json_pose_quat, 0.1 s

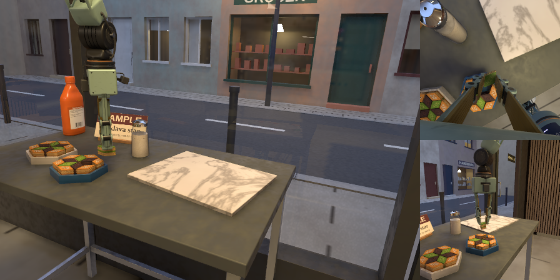R 682 113 121, 2 -1 -100, -66 -75 -1, 32. Base. Camera -41 -590 420, 88 39 -28, 42 -91 5
{"arm": {"position": [0.682, 0.113, 0.121], "rotation": [0.000, 0.937, -0.350, 0.010], "gripper": 0.032}, "base": [0.000, 0.000, 0.000]}

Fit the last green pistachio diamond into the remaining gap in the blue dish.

{"arm": {"position": [0.653, 0.149, 0.113], "rotation": [-0.001, 0.915, -0.403, 0.000]}}
